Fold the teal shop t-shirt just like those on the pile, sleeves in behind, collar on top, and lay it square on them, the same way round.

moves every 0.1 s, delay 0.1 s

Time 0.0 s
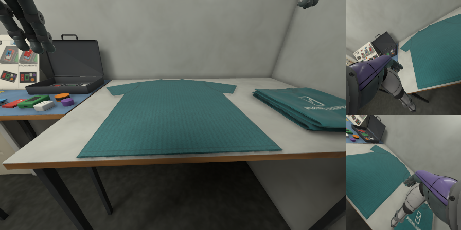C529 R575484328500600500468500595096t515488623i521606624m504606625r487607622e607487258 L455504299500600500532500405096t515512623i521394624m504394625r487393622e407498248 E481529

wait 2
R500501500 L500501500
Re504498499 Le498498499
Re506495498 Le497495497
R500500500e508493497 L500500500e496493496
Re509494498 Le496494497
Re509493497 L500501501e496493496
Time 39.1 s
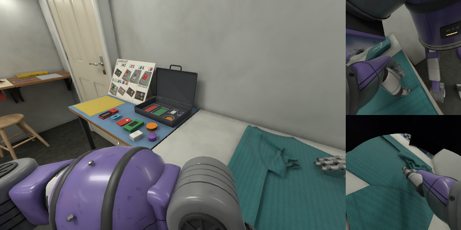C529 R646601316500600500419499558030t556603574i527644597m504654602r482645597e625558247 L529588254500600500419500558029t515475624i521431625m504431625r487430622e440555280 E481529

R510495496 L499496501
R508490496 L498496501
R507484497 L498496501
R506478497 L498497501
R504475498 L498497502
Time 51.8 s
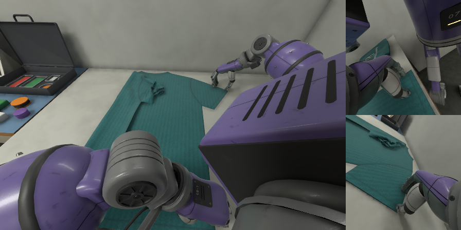C545 R558593390500600500417500556040t515519624i521574625m504574625r487575622e599552309 L516593264500600501400500508039t515480624i521426625m504426626r487425622e425555242 E450545

R500505500 L500503500
Rt500503500i500499500m500498500r500498500 Lt500498500i500502500m500501500r500502500
Rt501506500i500497500m500499500r500494500 L499502500t501495500r500506500
R499504501t501515498i500493499m500497500 L498503501t501490498i500504499m500503499
R498504502t502525494i500487497m500494498 L497503501t502482496i500508499m500505499
Rt503528491i499484496m500491498r500497500 Lt503475493i499513497m500508498r500502500
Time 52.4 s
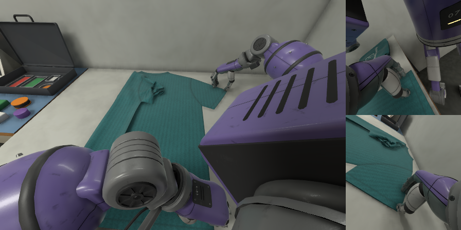C545 R557593390500600500417500556034t515523624i521571625m504573625r487570622e599552309 L516593264500600501400500508035t515478624i521428625m504427625r487430622e424555242 E450545

R499503501t502519493i499487497m500492498r500496500 L497502500t503476492i499514497m500508498r500502500
R499503501t501508498m500495500r500495500 L497502500t502483494i499511497m500508498r500504500
R498503501t500503500i500494499m500497500r500495500 L497501500t500493498i500506499m500505500r500505500
Rt500502501m500498501r500495500 L498502501t500496499r500505500
R499504501t500501501i500495500m500498501r500496500 L497502501t500497500m500502500r500504500
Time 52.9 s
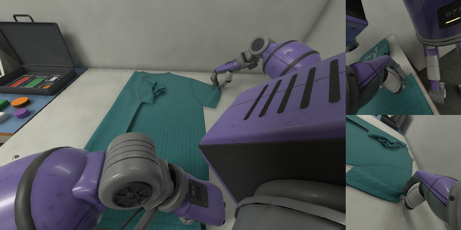C545 R556594391499600500417499556002t517544619i520560623m504562623r487564622e599552310 L515593264500600501400500508001t517454618i520439623m504438623r487435622e423556241 E450545

R498504502t500503500r500497500 L497503501t500498500i500505499m500503500r500504500
R498505502i500495499m500498500r500497500 L496503501
R498505502t500506499i500495499m500497500r500497500 Lt500495499i500507499m500503500
Rt500506498i500495499 L496503501t500492497i500509498m500504499r500502500
R499504502t501510496i500493498m500497499r500498500 L496503501t501488495i500511496m500505498
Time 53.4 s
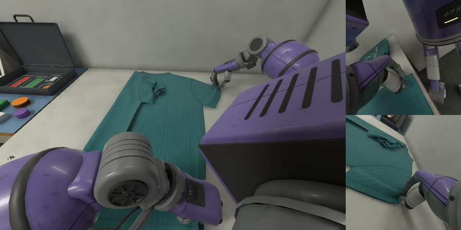C545 R555594392499600500417499556001t516542621i520557623m504559624r487558622e598552311 L514593265501600501400501508000t517455620i521440624m504440624r487440622e423556240 E450545

R498504502t501513495i500491497m500496499r500498500 L496504501t501486494i500513496m501506498r500502500
Rt502516493i500489496 L496503501t501485493i499514495m501506498
R498504501t502520491i500487495m500496498 L496503501t501484493
R498505501t502521490i499486495m501495498r500499500 L496504501t501483492i499515495m500507498r500502499
Rr500498500
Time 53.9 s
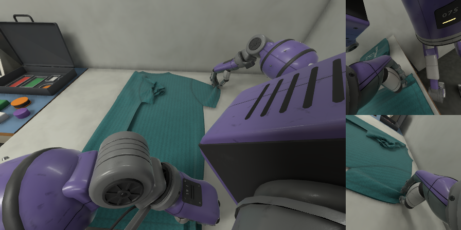C545 R554593392499600500417499556000t516542621i521557624m504556623r487556622e598551311 L512593265501600500400501508000t517454620i520440624m505441624r487442622e422556239 E450545

R500504501t502521490i499485494 L498503501i500517494m500507497r500502500
Rm500495498r500498500 Lt502482491m500507497r500502500
Rt503522490i499485494
R500505499 Lm500508497
Ri498484494m500494498r500499500
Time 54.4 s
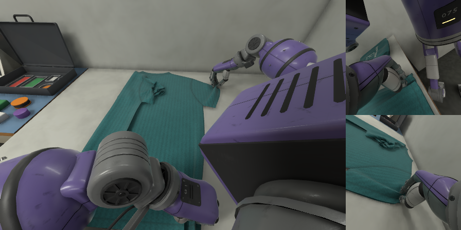C545 R554593393499600500417499556000t516543622i522556624m504555623r487553622e597551312 L512593265501600501400501508000t517454620i521440625m504442624r487445622e422556239 E450545

R501505500t503522489 Li499517494
Rt503523489r500499500 Lr500501500
Ri499483493m501494497r500499500 Lt502481491
Li500518494
Rt503524488r500499500 Li500518493r500501500
Lt502480490m501508497
Li499518493r500502500
hold
R501503500 L499503500m501508496
R501499500499499498500 L499502500499500502500t502479490
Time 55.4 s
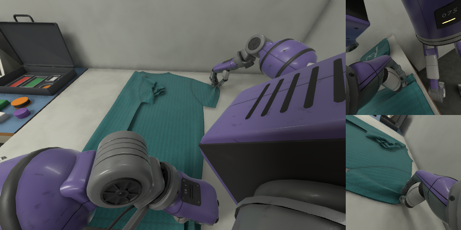C545 R554593393499600500417499556000t515543622i520556625m505554624r487551622e598551312 L512593265501600501400501507000t517455621i521441625m504443625r487446622e422556239 E450545

R500494500499498498500 L499501501
R499489500500498499500 L499499501
R497484500500497500500 L498497500i499519492
R496481501500497500500 L499495500m500509496
R494479501500496500500 L498494500t501479489
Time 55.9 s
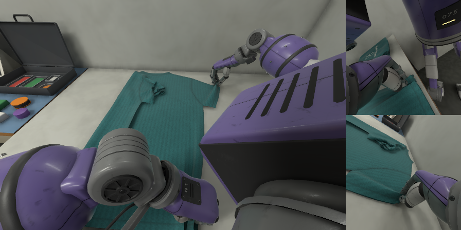C545 R554589392501600500416501553000t515543622i520556625m505554624r487551622e597550313 L512592265499600500400499508000t518454621i522440626m504443625r487447622e422555240 E450545

R492477501500496500500 L498493500
R488475501500495500500 L496492500r500501500
R484473502500494500500 L495491500
R480472502500494500500 L493491501
R477474502500494500500 L493492501
